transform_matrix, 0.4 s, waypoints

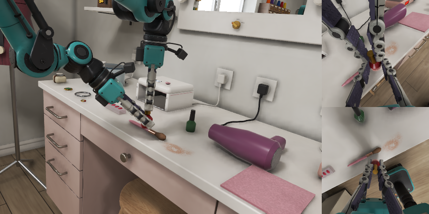R 737 60 110, 0 -1 -100, -66 -75 1, 15. L 734 62 59, 65 -40 -64, -53 -85 0, 30. Camera 266 -445 319, 68 66 -30, 72 -69 11
right matrix: 0.752 -0.659 -0.005 0.737 -0.659 -0.752 -0.008 0.060 0.002 0.009 -1.000 0.110; gripper: 0.015
left matrix: 0.546 -0.526 0.652 0.734 -0.339 -0.850 -0.403 0.062 0.766 -0.001 -0.642 0.059; gripper: 0.030

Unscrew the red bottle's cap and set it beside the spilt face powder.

right matrix: 0.997 -0.071 -0.004 0.738 -0.071 -0.997 -0.005 0.061 -0.003 0.005 -1.000 0.117; gripper: 0.000
left matrix: 0.548 -0.523 0.652 0.734 -0.338 -0.852 -0.400 0.061 0.765 -0.001 -0.644 0.058; gripper: 0.000
